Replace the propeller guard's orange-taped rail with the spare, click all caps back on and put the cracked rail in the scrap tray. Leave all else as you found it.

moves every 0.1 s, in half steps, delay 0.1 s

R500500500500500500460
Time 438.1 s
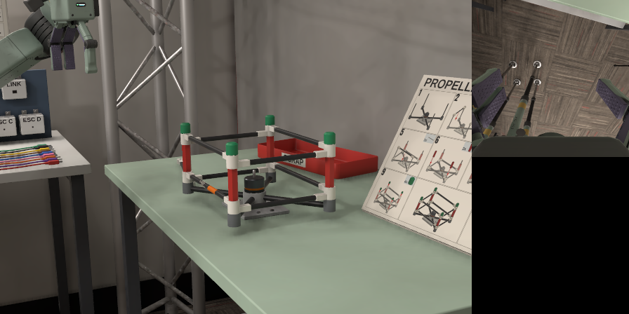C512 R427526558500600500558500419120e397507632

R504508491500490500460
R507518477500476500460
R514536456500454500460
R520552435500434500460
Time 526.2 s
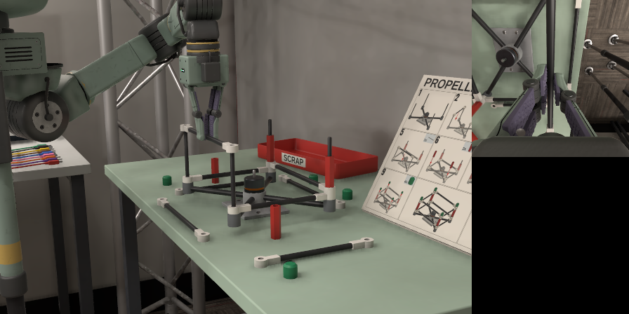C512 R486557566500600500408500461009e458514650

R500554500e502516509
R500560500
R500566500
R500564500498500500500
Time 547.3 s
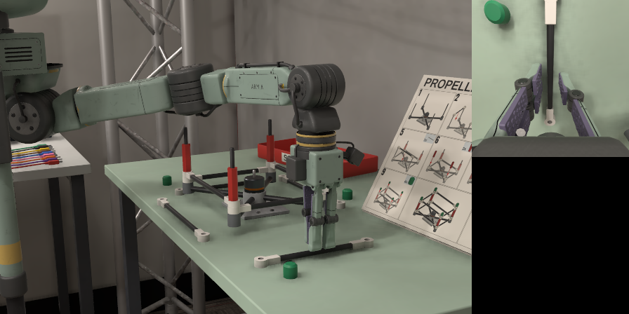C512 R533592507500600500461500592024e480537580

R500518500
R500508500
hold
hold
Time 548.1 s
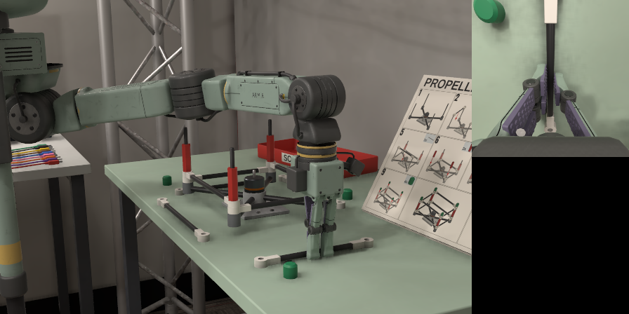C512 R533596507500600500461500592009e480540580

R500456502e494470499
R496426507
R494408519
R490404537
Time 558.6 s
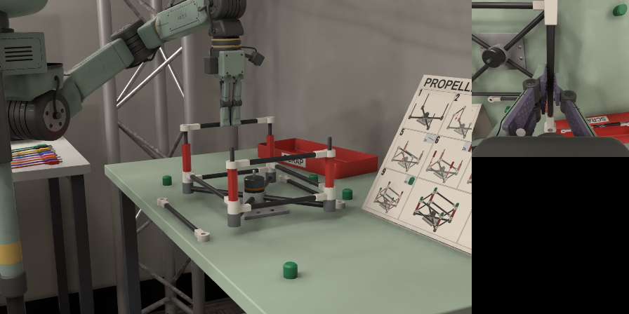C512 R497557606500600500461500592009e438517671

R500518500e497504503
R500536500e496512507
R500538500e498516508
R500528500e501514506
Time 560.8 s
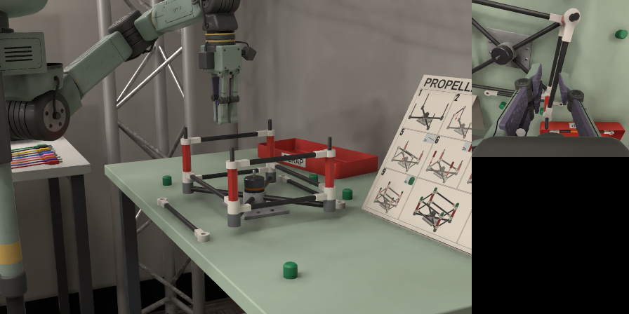C512 R493554599500600500440500580024e437511668

R455552415498416500500e551534482
R454554410498414500500e551522474
R454554410498412500500e553516464
R453554412500412502500e560524458
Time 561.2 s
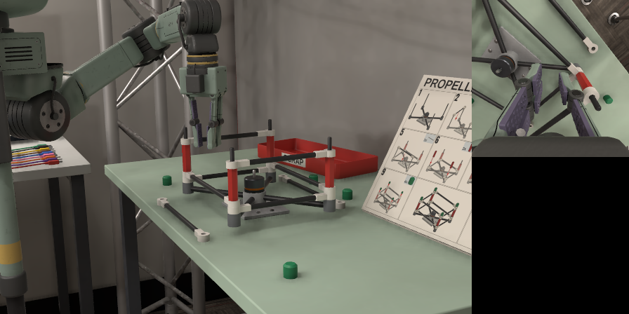C512 R484565581501600501406500534024e446515664

R456554417498416502500e557520455
R459554422498422500500e555522452
R466554438498438500500e544518458
R477562456498456500500
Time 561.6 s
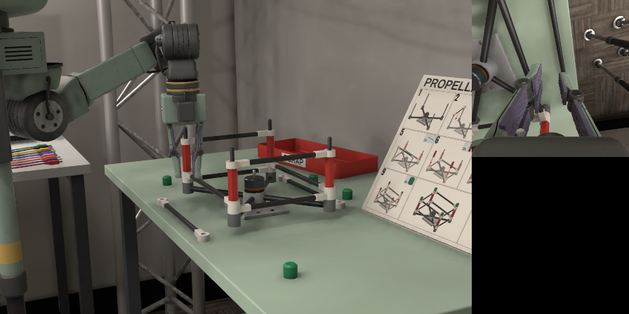C512 R475576564501600501403501477024e458519654

R487562475498472500500
R494550489
R498528498
hold
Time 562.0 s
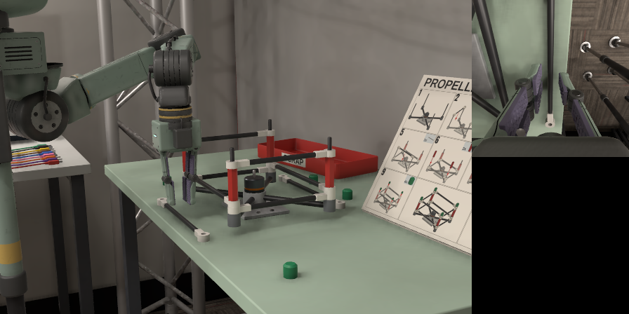C512 R473588559501600500408501461024e463522649

R500502502
hold
hold
R500516500
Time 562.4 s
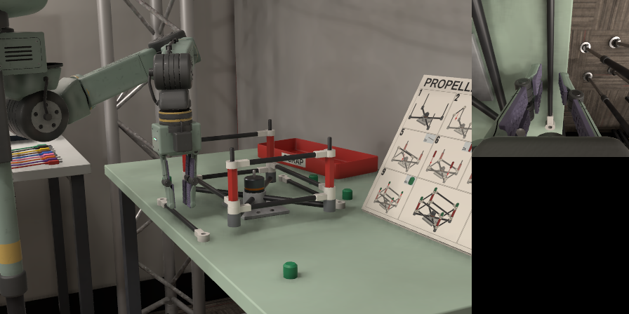C512 R472588560501600500408500461024e463523650

R500532500
R500536500e504510499
R500528500500498502476
R502516502
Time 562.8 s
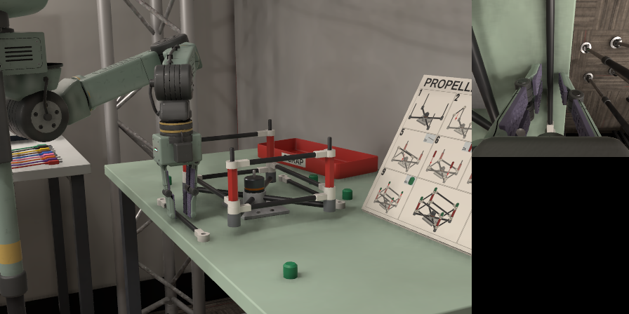C512 R472594560500600500408500461024e464525650

R502508500500500500500
hold
hold
hold
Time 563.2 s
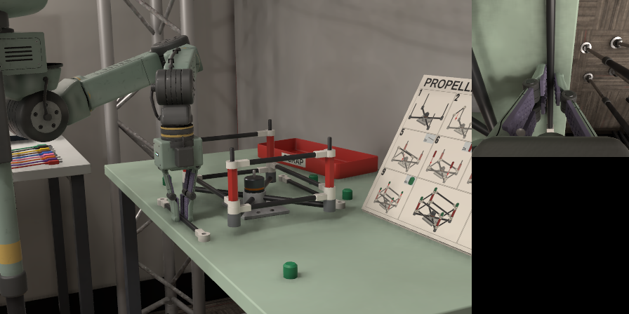C512 R473596560500600500408500461009e464526650

hold
hold
R500480500
R500456500
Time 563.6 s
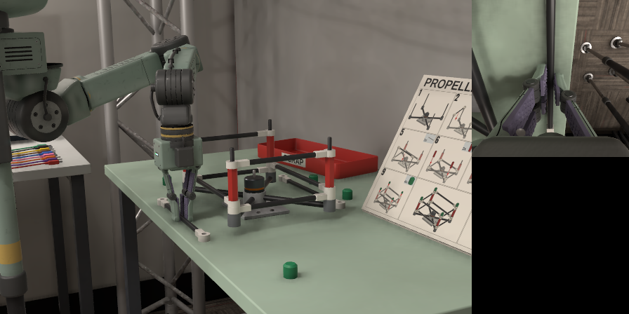C512 R473596560500600500408500461009e464526649

R500424500e485466501
R500404500e484460499
R498390500e497484495
R502392500e502492492
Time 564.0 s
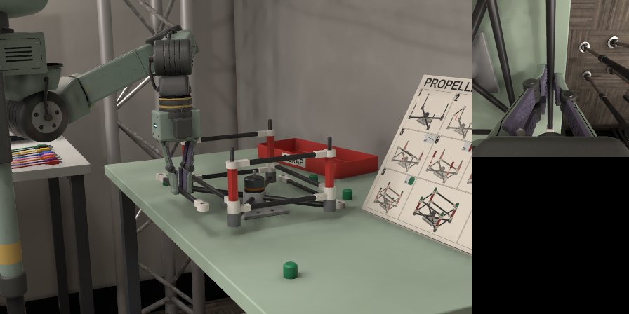C512 R473579560501600500408500461009e462520650

R511400504
R524408511
R541422517
R554438524
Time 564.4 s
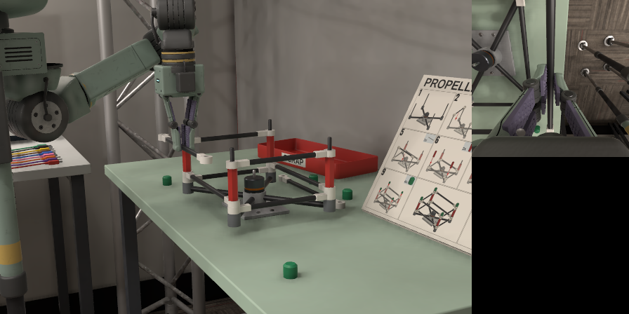C512 R476559561500600500408500461009e461517649

R552456523
R539472517e496490499
R525492509
R513506505
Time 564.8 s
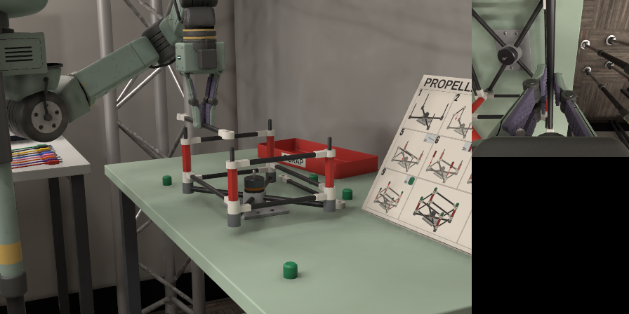C512 R485550565500600500408500461009e460515648

R505510503
hold
hold
hold
R500512500
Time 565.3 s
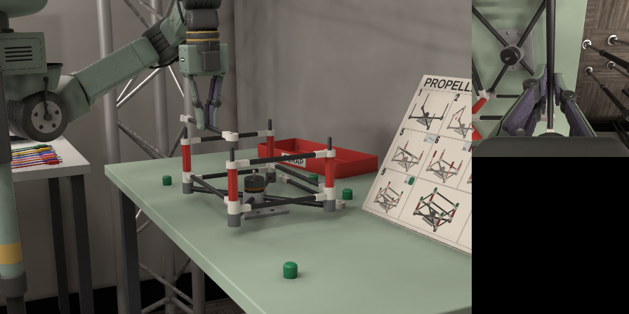C512 R486552566500600500408500461009e460516649

R500522502
R500526502
R498522500
R498514500
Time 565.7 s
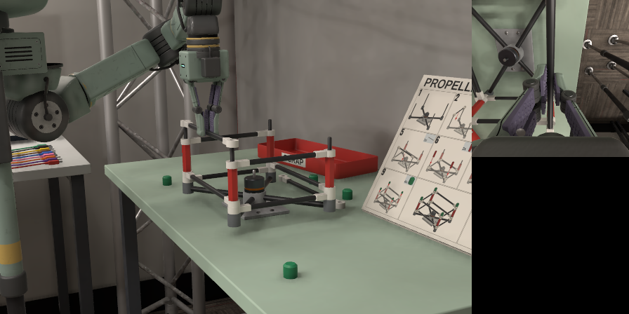C512 R486555566500600500408500461009e461517650

hold
hold
hold
R500510500
R500520500
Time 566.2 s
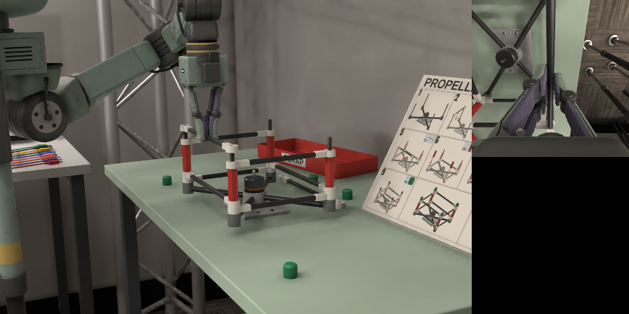C512 R486557566500600500408500461009e461518650

R500522500
R500516500
R500510500
hold
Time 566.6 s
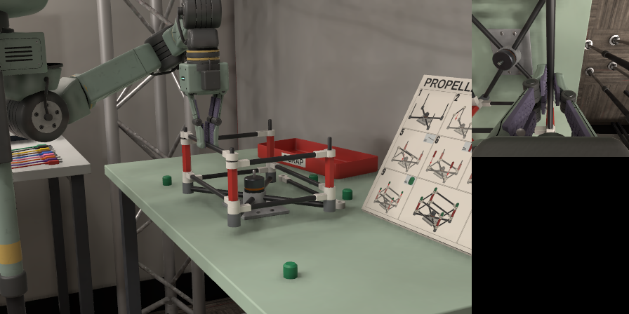C512 R486561566500600500408500461009e461520651

hold
R500502500500500500511
hold
hold
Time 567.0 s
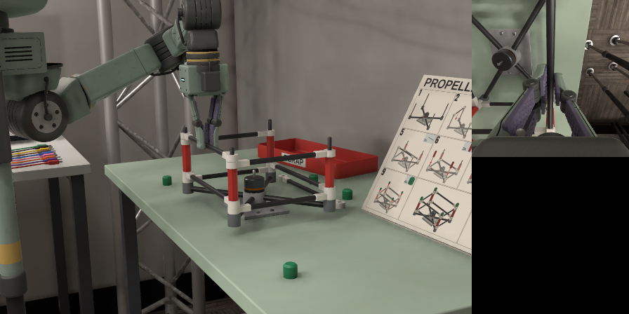C512 R486561566500600500408500461011e461521651

hold
R500488500
R500470500e495480495
R507454504500500500504e491472494
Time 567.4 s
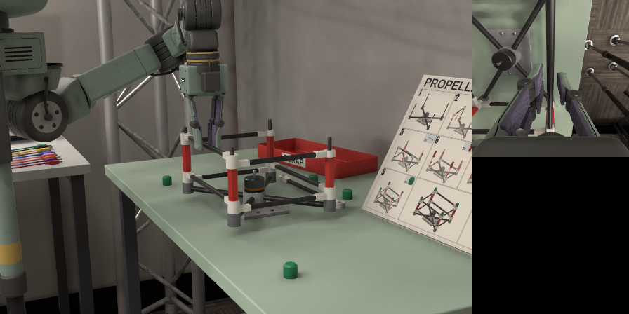C512 R486561566500600500408500461020e461520651

R518448512
R532462523
R546492534
R562522546
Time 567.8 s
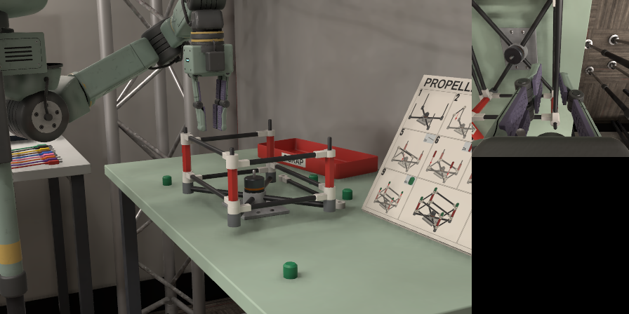C512 R489551568500600500408500461024e460516650

R575540553e500532520
R584546559e500532518
R585546561e501532515
R585548561e497516512
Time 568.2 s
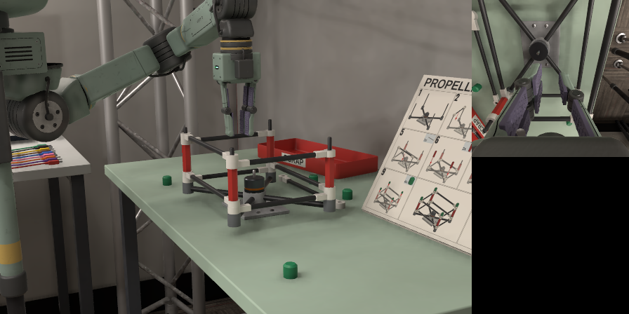C512 R504558579499600500408499461024e460522654

R585548561e494502507
R583546561e502508502
R583546561e508524500
R582548556e513526495
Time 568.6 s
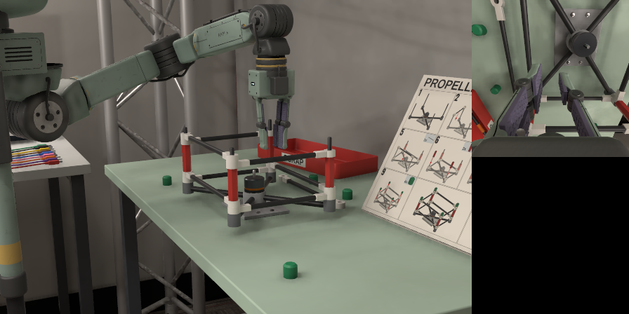C512 R521568592499600500408499461024e460526655

R575546553e516528491
R562552544e516530491
R545562530e511530496
R529562518
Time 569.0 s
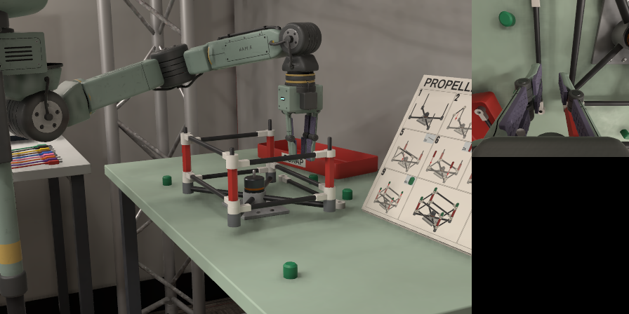C512 R537578603499600500408499461024e464532653

R512550509
R504530501
hold
hold
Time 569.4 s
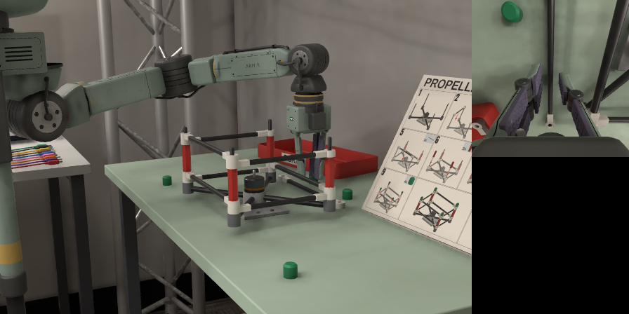C512 R540588605500600500408500461024e465537653

hold
R500516500
R500532500
R500538500
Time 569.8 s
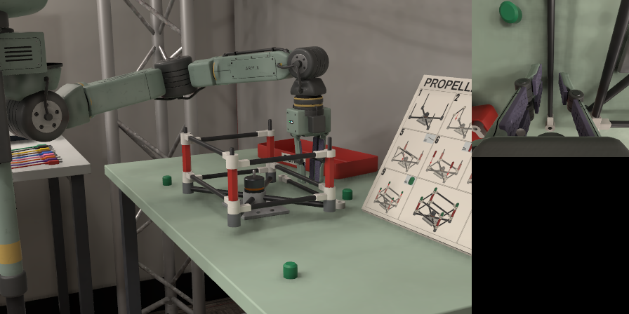C512 R540590605500600500408500461024e465538654

R500528500500500500476
R498518500
hold
hold
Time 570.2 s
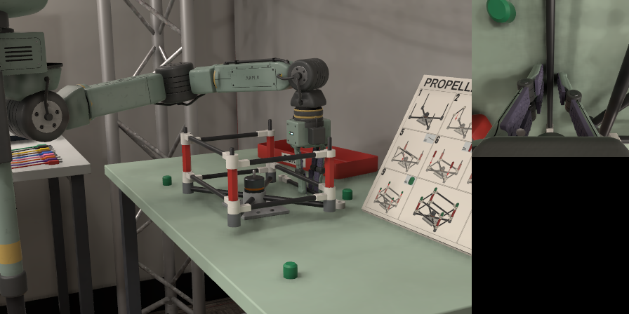C512 R540596605500600500408500461016e465541654

hold
hold
hold
hold
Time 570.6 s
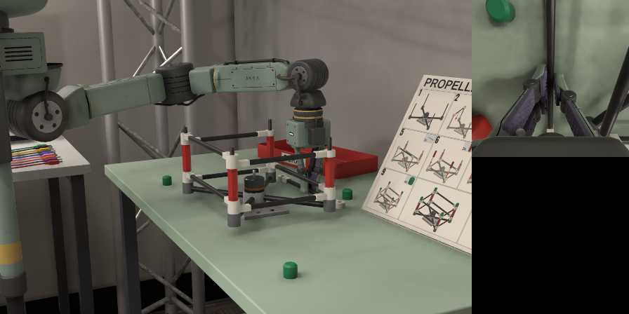C512 R540596605500600500408500461009e465541654

R500480500e498480498
R500454500
R500420500
R500400500
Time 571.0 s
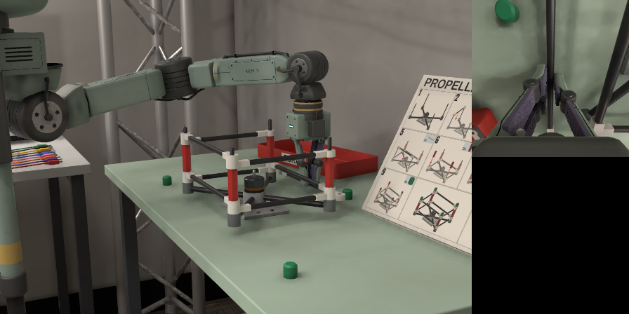C512 R540589605500600500408500461009e464538654

R499392496e500448482
R495390487e501442476
R486392468e502442470
R480406451e506450464
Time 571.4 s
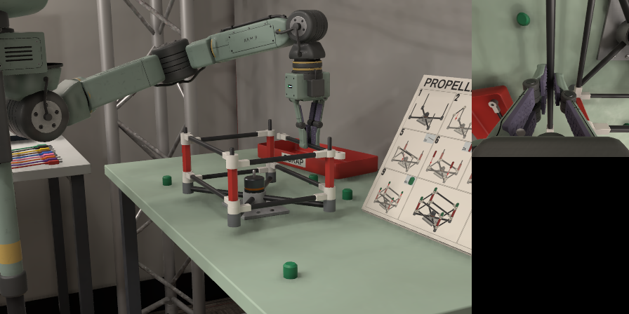C512 R539567603500600500408500461009e464528650

R475424437e508462465
R473438433e508466465
R476458442e506474471
R483474457
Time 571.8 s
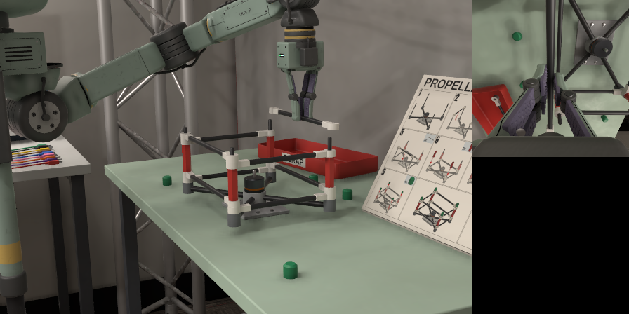C512 R534551591500600500408501461009e465519643

R490496471
R495514487
R499518496
R500508500
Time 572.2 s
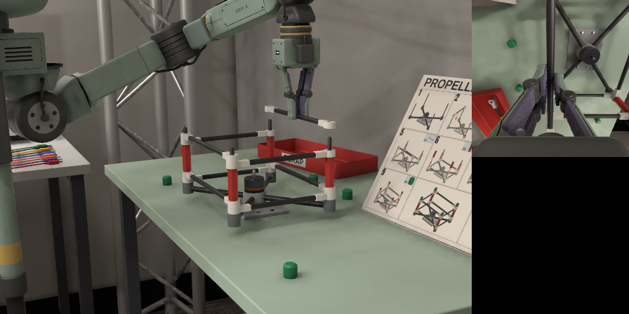C512 R532551585500600500408500461009e466517641

hold
hold
R500510500
R500522502
R500526502
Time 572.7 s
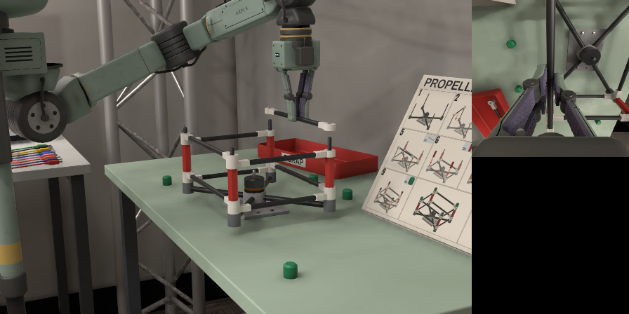C512 R532552585500600500408500461009e466518641

R500522502
R500514500
hold
hold
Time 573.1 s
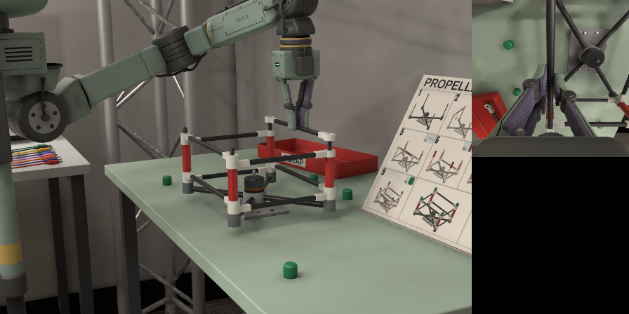C512 R532557586500600500408500461009e467521643

hold
R500508500
R500518500
R500524500e499506506
R500520500
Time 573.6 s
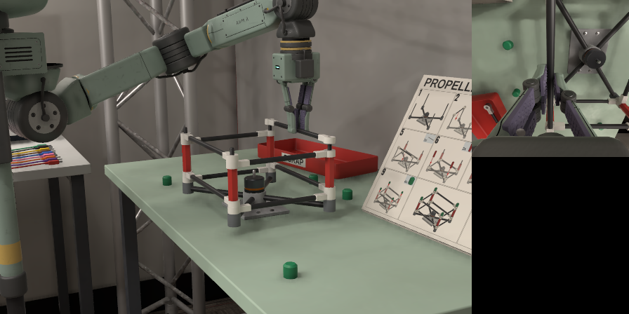C512 R532559586500600500408500461009e467522643

R500510500
hold
hold
R500500500500500500511
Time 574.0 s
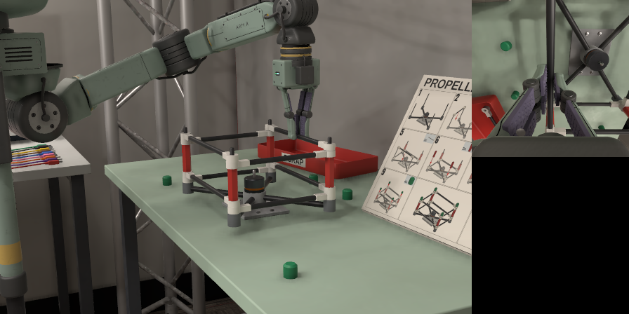C512 R532561586500600500408500461009e467522644

hold
hold
hold
hold
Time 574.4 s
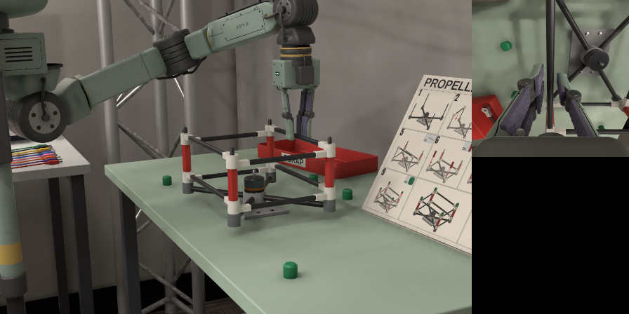C512 R532561586500600500408500461020e467522644

hold
R500490500
R502472502
R505458515500500500516
R511454535
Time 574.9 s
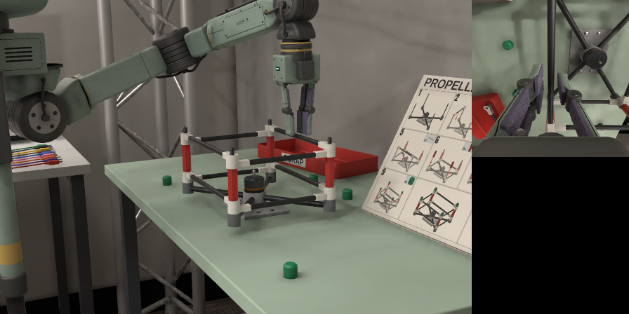C512 R532558586500600500408500461020e466521643

R518470557
R522498570e485496521
R526526579
R528538588
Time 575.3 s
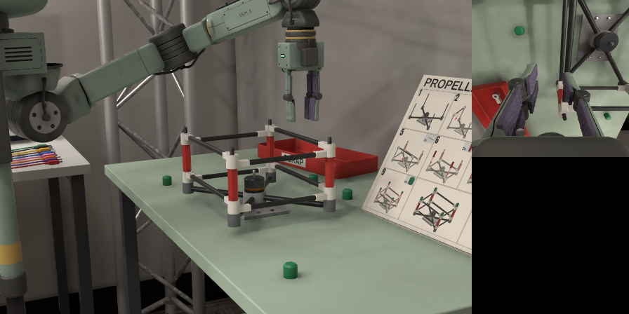C512 R536554598500600500408500461036e465519645

R529546592
R528554590
R526564581e490532528
R521578566e495536525
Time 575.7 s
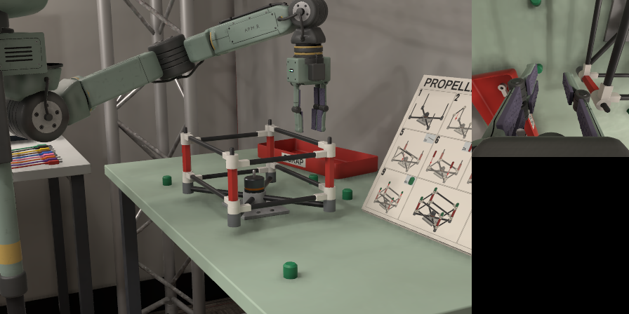C512 R542564617500600500408500461036e463525652

R516586550e493540525
R510584529e496540520
R505568513
R502548502
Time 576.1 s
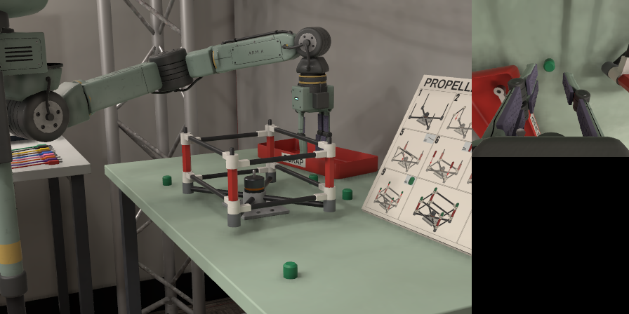C512 R545581626500600500408500461036e461533656

R500528500
hold
R500502500
hold
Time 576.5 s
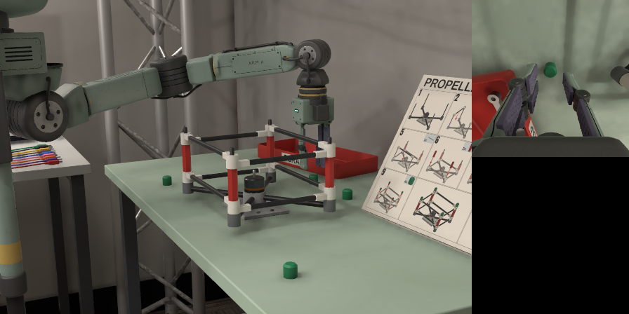C512 R545586626500600500408500461036e461537658

hold
R500518500
R500538500
R500544500
R500536500500500500464
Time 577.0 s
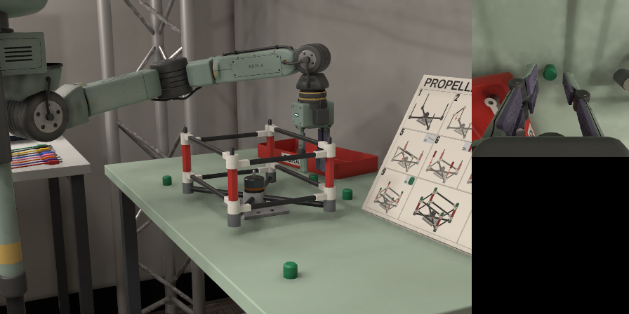C512 R545590626500600500408500461036e461539658

R500520500e500506502
R500508500e498498502
hold
hold
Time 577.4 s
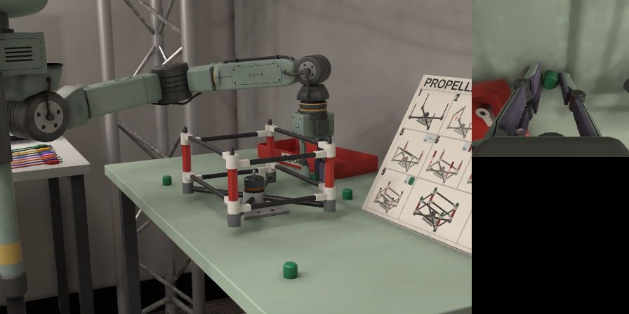C512 R545595626500600500408500461023e461541659

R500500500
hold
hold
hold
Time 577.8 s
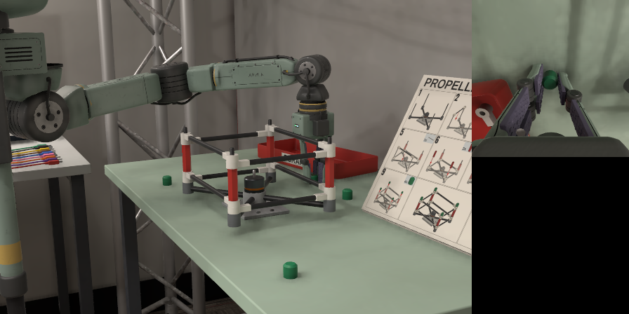C512 R545595626500600500408500461020e461541659

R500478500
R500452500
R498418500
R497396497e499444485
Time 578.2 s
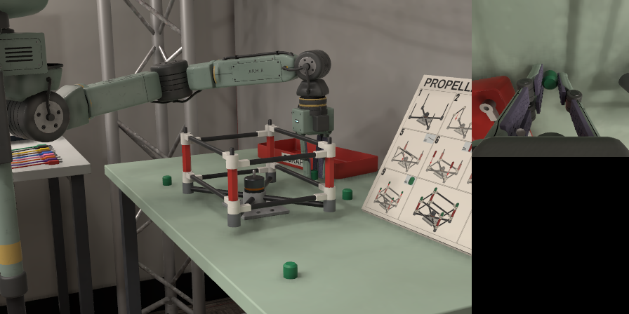C512 R545590626500600500408500461020e461539658

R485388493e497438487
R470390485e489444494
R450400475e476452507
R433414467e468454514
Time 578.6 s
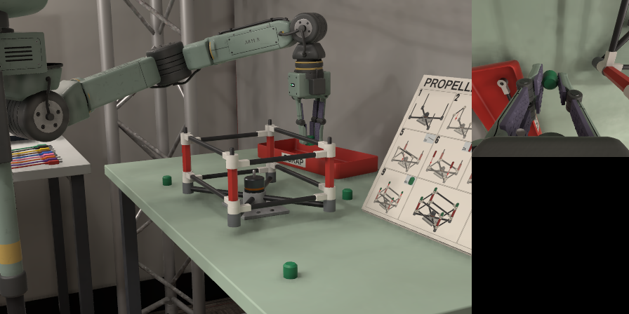C512 R542568624501600500408501461021e460528656

R424430461e465460519
R422442461e465468519
R435458468e472476515
R452470477
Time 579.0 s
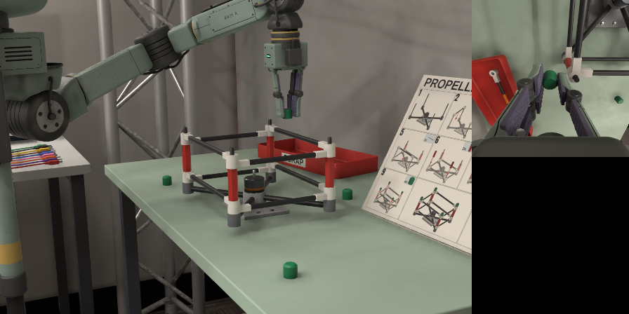C512 R528553617501600501408501461020e453520660

R472492486
R486508491
hold
hold
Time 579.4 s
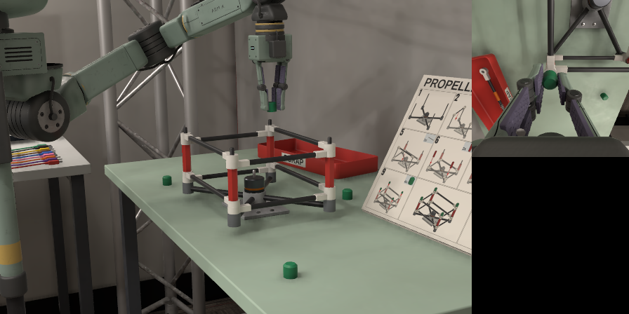C512 R520550613500600500408500461020e450518662

hold
hold
R498508508
R495516513
R495522513
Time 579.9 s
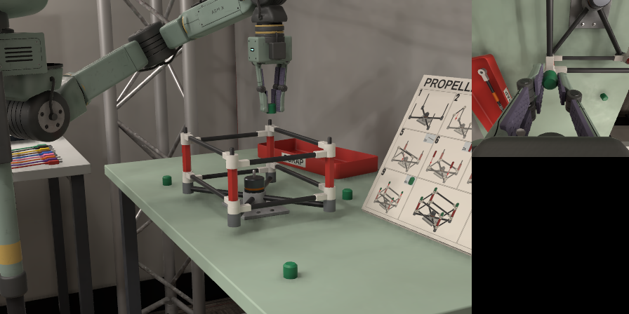C512 R520551614500600500408500461020e450518662

R497524505
R500524500
R500522500
R500520500
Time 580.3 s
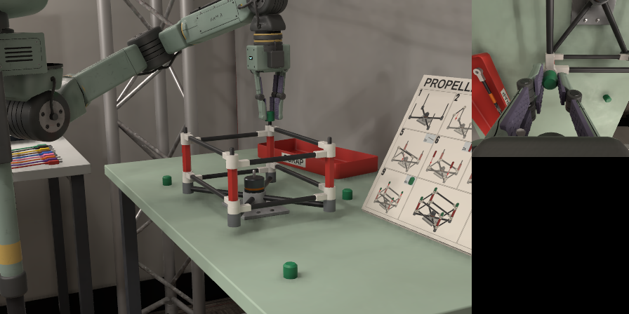C512 R520555615500600500408500461020e449521665

R500516500
hold
hold
R500504500e496494501
